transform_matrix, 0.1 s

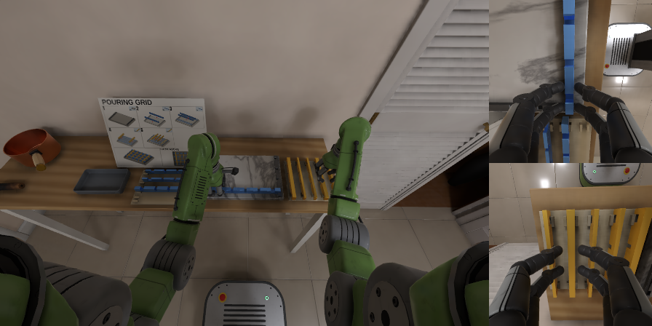R 529 -324 68, 1 0 -100, 0 100 0, 22, tips 18 -19 146, 18 19 146, -18 19 146, -18 -19 147. L 478 108 49, 2 -5 -100, -100 3 -2, 14, tips 18 13 146, 18 -17 147, -18 -16 146, -18 13 146. Base. Camera 108 0 719, 60 1 -80, 1 -100 0
right matrix: -1.000 0.000 0.006 0.529 0.000 1.000 -0.005 -0.324 -0.006 -0.005 -1.000 0.068; gripper: 0.022; thumb: 0.018 -0.019 0.146; index: 0.018 0.019 0.146; middle: -0.018 0.019 0.146; ring: -0.018 -0.019 0.147
left matrix: -0.031 -0.999 0.017 0.478 -0.998 0.030 -0.054 0.108 0.053 -0.019 -0.998 0.049; gripper: 0.014; thumb: 0.018 0.013 0.146; index: 0.018 -0.017 0.147; middle: -0.018 -0.016 0.146; ring: -0.018 0.013 0.146
base: 0.000 0.000 0.000

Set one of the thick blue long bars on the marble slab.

right matrix: -1.000 0.000 0.006 0.529 0.000 1.000 -0.006 -0.324 -0.006 -0.006 -1.000 0.068; thumb: 0.018 -0.019 0.147; ring: -0.018 -0.019 0.146
left matrix: -0.032 -0.999 0.017 0.479 -0.998 0.031 -0.055 0.120 0.054 -0.019 -0.998 0.063; gripper: 0.025; thumb: 0.018 0.020 0.146; index: 0.018 -0.020 0.147; middle: -0.018 -0.021 0.146; ring: -0.018 0.018 0.146
